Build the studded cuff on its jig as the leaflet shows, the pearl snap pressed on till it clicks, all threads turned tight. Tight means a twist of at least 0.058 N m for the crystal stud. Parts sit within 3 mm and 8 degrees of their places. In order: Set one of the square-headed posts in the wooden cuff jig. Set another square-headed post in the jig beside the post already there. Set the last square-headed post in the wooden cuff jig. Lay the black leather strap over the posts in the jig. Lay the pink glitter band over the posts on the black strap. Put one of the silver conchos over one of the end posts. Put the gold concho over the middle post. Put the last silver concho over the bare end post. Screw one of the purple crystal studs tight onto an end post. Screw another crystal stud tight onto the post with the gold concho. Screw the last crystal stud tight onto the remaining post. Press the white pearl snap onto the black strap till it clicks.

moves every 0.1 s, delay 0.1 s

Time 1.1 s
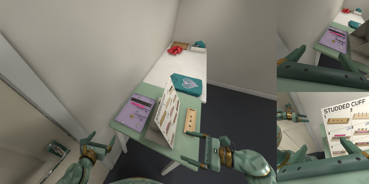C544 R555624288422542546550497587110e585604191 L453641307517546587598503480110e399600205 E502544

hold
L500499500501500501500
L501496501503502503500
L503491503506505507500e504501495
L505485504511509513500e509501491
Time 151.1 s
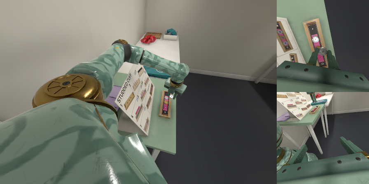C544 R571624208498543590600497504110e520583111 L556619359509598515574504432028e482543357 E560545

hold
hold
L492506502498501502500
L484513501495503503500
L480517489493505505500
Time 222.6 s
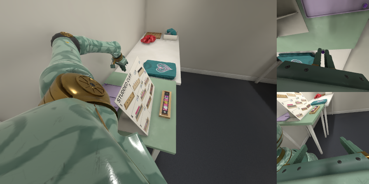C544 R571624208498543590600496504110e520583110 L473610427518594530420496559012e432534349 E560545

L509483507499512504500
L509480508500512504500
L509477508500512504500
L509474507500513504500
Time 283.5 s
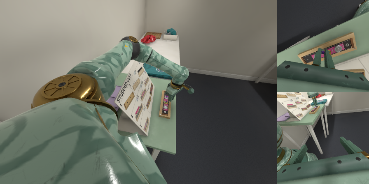C544 R571624208498543590600496504110e520583110 L557627359501600504420503441012e492539355 E560545

L483498479498503501500
L476500479497504501500
L479506485
L486511493499502500500
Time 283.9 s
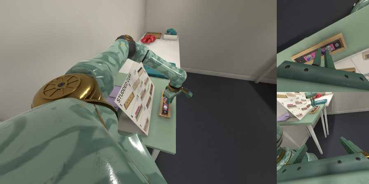C544 R571624208498543590600497504110e520583110 L550627351500600501417501445012e486538357 E560545

L493508498499501500500
hold
hold
hold
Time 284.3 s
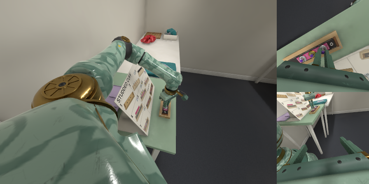C544 R571624208498543590600496504110e520583110 L546630349500600500416500446012e483540357 E560545

L500501500
L501502499
L501503499
L500503500
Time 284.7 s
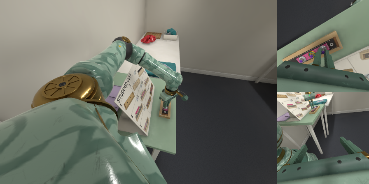C544 R571624208498543590600496504110e521583110 L547631349500600500416500446012e484540357 E560545

L500504500
L500504500
L500503500
L500500500
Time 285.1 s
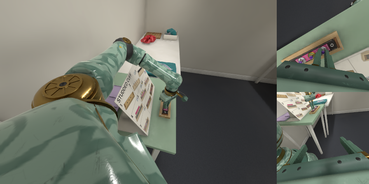C544 R571624208498543590600496504110e521583110 L547632349500600500416500446012e485541357 E560545

hold
hold
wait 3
L499500500501505500500
L499500500501524500500
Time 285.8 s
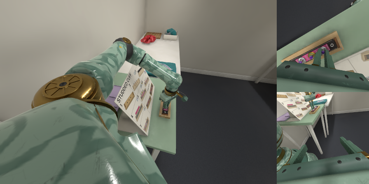C544 R571624208498543590600496504110e521583110 L547632349500600500416500446012e485541357 E560545

L500501500500544500500
L500501500500552500500
L500502500500553500500
L500502500500554500500
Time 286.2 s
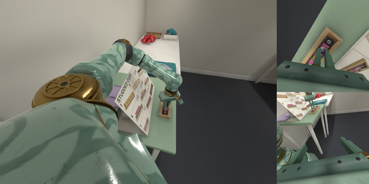C544 R571624208498543590600496504110e521583110 L547632349500600500400500497012e484543357 E560545

L500501500500553499500
L500501500500554499500
L500501500501554500500
L500501500501554500500
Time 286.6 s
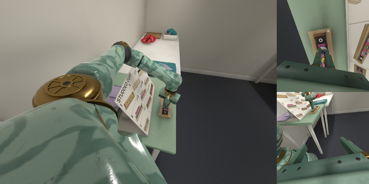C544 R571624208498543590600496504110e521583110 L547632349501600500429501571012e482545357 E560545

L500501500500553499500
L500501500500553499500
L500500500500554500500
L500501500501554500500
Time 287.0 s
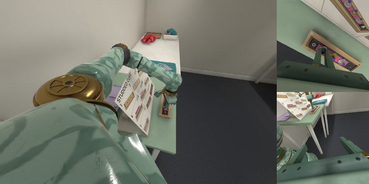C544 R571624208498543590600496504110e521583110 L547632349501600500501500600012e481547357 E560545

L500501500501553499500
L500500500500553499500
L500500500500553500500
L500500500500554500500
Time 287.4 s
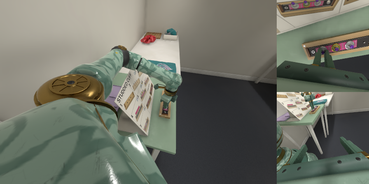C544 R571624208498543590600496504110e521583110 L547632349501600499573500568012e480549357 E560545

L500501500501554499500
L500501500501553499500
L499500500500553500500
L499501500500554500500
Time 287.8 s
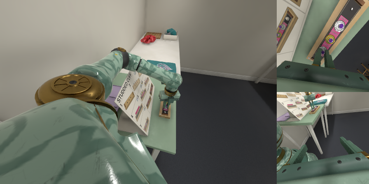C544 R571624208498543590600496504110e521583110 L547633349500600499600500494012e480551357 E560545

L500501500500553500500
L499501500501553500500
L499501500501554499500
L499501500500554499500
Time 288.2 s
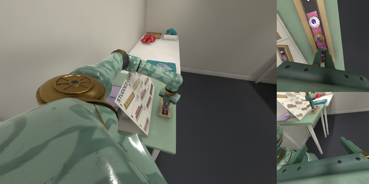C544 R571624208498543590600496504110e521583110 L547633349499600500565500424012e479553356 E560545

L499501500500553500500
L499501500501553500500
L499501500501548500500
L499501501500529500500
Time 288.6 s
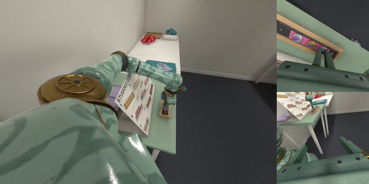C544 R571624208498543590600496504110e520583110 L547633348500600500490500400012e478555356 E560545

L500501501500510501500
hold
hold
hold
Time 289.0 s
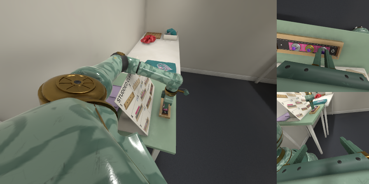C544 R571624208498543590600496504110e521583110 L547633349499600500464500407012e478556356 E560545

L499501500e502491502
Le505484503
Le507483502
Le507484501
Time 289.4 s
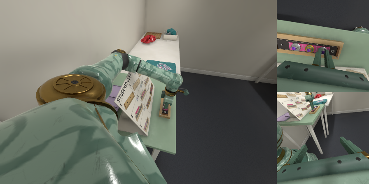C544 R571624208498543590600496504110e520583110 L547632348500600500464500407012e479552357 E560545

Le508483501
Le507486501
hold
hold
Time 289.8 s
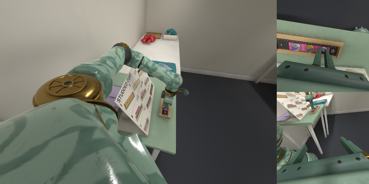C544 R571624208498542590600496504110e520583110 L547633349500600500465500406012e483545357 E560545

hold
L499501500500500500510
L499500500500500500508
L499500500500491500500
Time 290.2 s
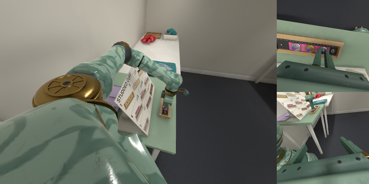C544 R571624208498543590600496504110e520583110 L547633349500600500464500407021e483545357 E560545

L500499500500470500500
L501499499500452500500
L501499499500446500500
L500500500500446500500
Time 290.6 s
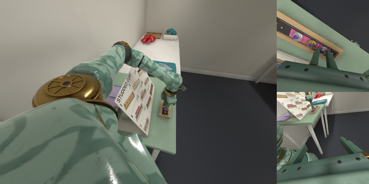C544 R571624208498543590600496504110e520583110 L547632348500600500514500401020e483545357 E560545

L499500500500445500500
L500499500500445500500
L500499500500445500500
L500500500500445500500
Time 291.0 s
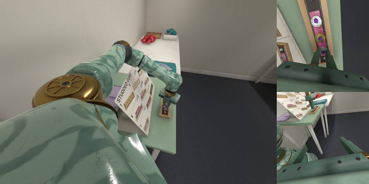C544 R571624208498543590600496504110e521583110 L547632349500600500582500443020e483544357 E560545

L500500500500445500500
L500500500500445500500
L499499500500445500500
L499499500500445500500
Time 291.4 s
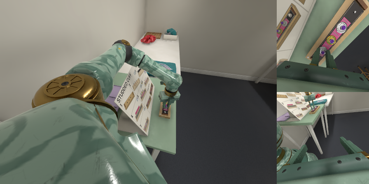C544 R571624208498543590600496504110e520583110 L547633349500600501597500522020e483543357 E560545

L500500500500445501500
L500500499500445501500
L500500500500445500500
L500499500500445500500
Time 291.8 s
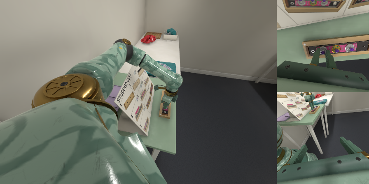C544 R571624208498543590600496504110e520583110 L547633349499600501549500587020e484542357 E560545

L499499500500445500500
L500500500500445500500
L500500499500445500500
L500500499500445500500
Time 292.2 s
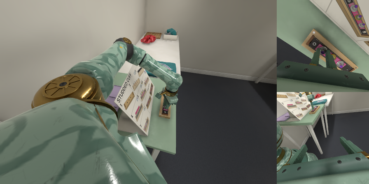C544 R571624208498543590600496504110e520583110 L547633349499600501469499595020e485541357 E560545

L499499500500445500500
L500499500500445500500
L500500500500445500500
L500500500500445500500
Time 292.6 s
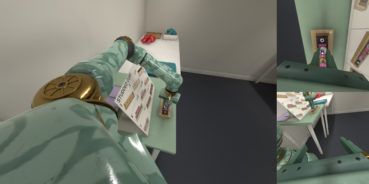C544 R571624208498543590600496504110e521583110 L547632348499600500409499542020e486540357 E560545

L499500500500445500500
L499499500500445500500
L500499499500445500500
L500500499500454500480
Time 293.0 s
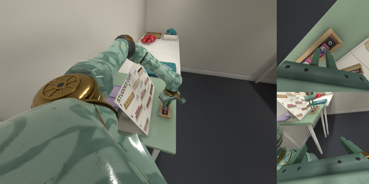C544 R571624208498543590600496504110e521583110 L547632349499600500408499461020e487538356 E560545

L500500500500475500500
hold
hold
L500501500
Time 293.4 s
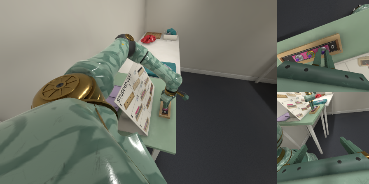C544 R571624208498543590600496504110e520583110 L547632349500600500425499433011e487537356 E560545

L500502500
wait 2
L499502500500508500500
L499502500500530500500
L499502500500548500500
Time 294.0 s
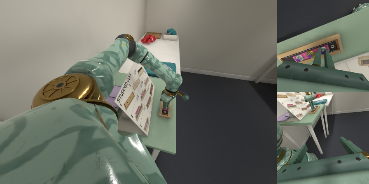C544 R571624208498543590600496504110e521583110 L547633349499600500422499437011e487538356 E560545

L499502500500554500500
L500502500500556500500
L500501500500556500500
L500501500500557500500
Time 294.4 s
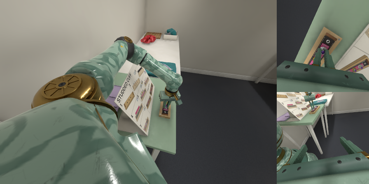C544 R571624208498543590600496504110e521583110 L547633349499600500400499507011e486540357 E560545

L500501500500556500500
L499501500500556500500
L499501500500556500500
L499501500500555500500
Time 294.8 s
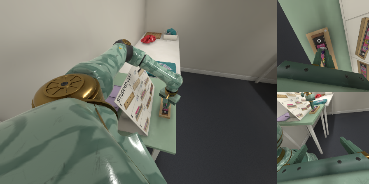C544 R571624208498543590600496504110e521583110 L547633349499600501439499580011e484543357 E560545

L500501500500556500500
L500501500500556500500
L500501500500556500500
L500501500500556500500
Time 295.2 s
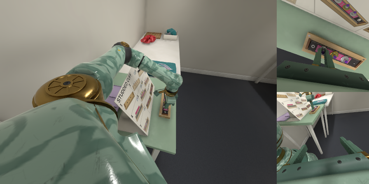C544 R571624208498543590600496504110e521583110 L547633349500600501518499598011e483545357 E560545

L499500500500557500500
L499500500500555500500
L500501500500555500500
L500501500500556501500
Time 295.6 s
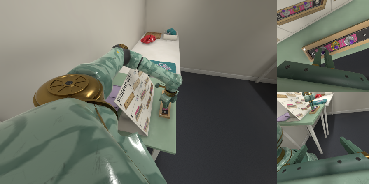C544 R571624208498543590600496504110e520583110 L547633349500600501585500553011e481548357 E560545

L499501500500555500500
L499501500500555500500
L499501500500556500500
L499500500500555500500
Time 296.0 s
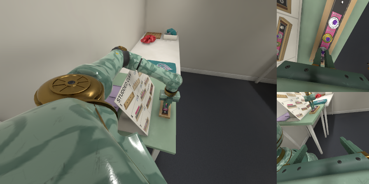C544 R571624208498543590600496504110e520583110 L547633349500600500596500473011e480550357 E560545

L499500500500555500500
L499501500500555500500
L499501500500555500500
L500501501500555500500
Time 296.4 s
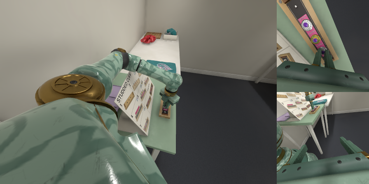C544 R571624208498543590600496504110e520583110 L547633348500600500544500410011e479552357 E560545

L500501501501555500500
L499501500501546500500
L499501500500525500500
hold
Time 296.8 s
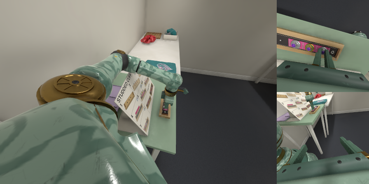C544 R571624208498543590600496504110e520583110 L547633348500600500469500405011e479554356 E560545

hold
hold
Le504492501
Le507486502
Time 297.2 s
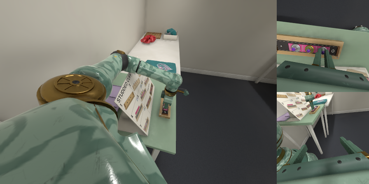C544 R571624208498543590600496504110e520583110 L547633348500600500462500408011e479554356 E560545

Le508483502
Le509484501
Le510484500
Le509485500
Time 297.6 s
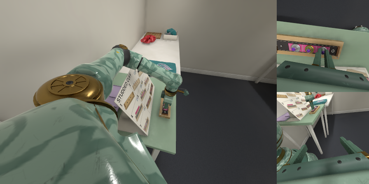C544 R571624208498543590600496504110e520583110 L547633349500600500462500408011e481547357 E560545

hold
hold
hold
L499501500500500500510
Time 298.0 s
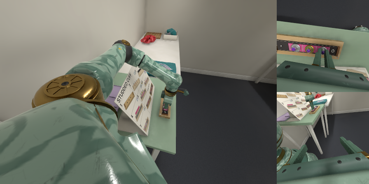C544 R571624208498543590600496504110e520583110 L547633349500600500462500407011e483543357 E560545

L500500500500500500508
L500500500500495501500
L500498500500475501500
L500499500500455500500
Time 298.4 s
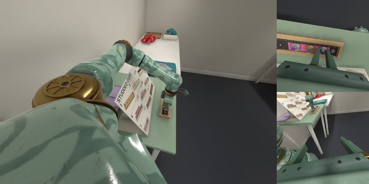C544 R571624208498543590600496504110e520583110 L547633348499600500469499405019e484543357 E560545

L500499500500446500500
L500499500500444500500
L500500500500444501500
L500500499500445501500
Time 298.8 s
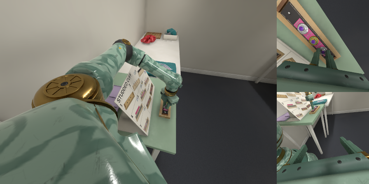C544 R571624208498543590600496504110e521583110 L547633349500600499547500412019e484542357 E560545

L500500499500445500500
L499499500500445500500
L499499500500445501500
L500500500500445501500
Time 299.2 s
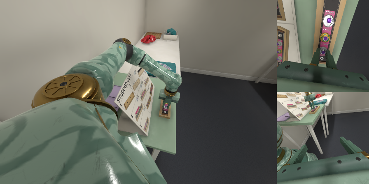C544 R571624208498543590600496504110e521583110 L547633349500600499597500476019e484542357 E560545

L500500500500445500500
L500500500500444500500
L500499499500445500500
L500499499500445501500
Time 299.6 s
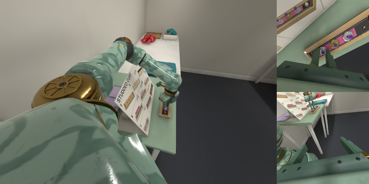C544 R571624208498543590600496504110e521583110 L547633349500600500583500555019e485540357 E560545

L500500500499445501500
L500500500499445500500
L500500500500444500500
L499499500500445501500
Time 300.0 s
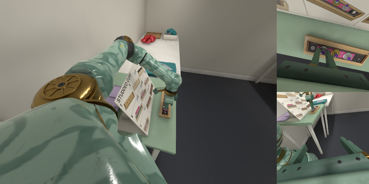C544 R571624208498543590600496504110e520583110 L547633348500600499516500599019e486539357 E560545

L500499500500444501500
L500500500500445500500
L500500500500445500500
L499499500500445500500
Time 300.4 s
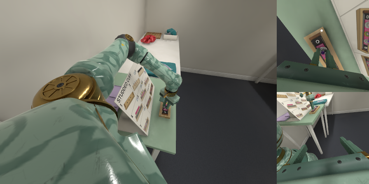C544 R571624208498543590600496504110e520583110 L547633349500600500437500578019e487538356 E560545

L499500500500445500500
L500500499500445500500
L500500500500445501500
L500499500499445500500
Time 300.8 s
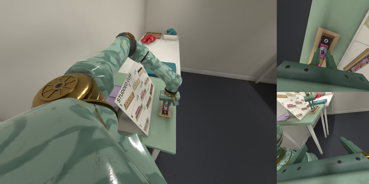C544 R571624208498543590600496504110e521583110 L547633349500600501400500506019e488536356 E560545

L500500499499444500500
L500499499500449500480
L500499500500470501500
L499500500500491500500
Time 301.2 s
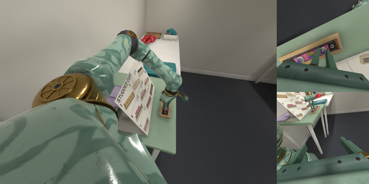C544 R571624208498543590600496504110e520583110 L547633348500600500423500436012e490534356 E560545

L499500500
L499501500500500500500
hold
L499502500
L499503500
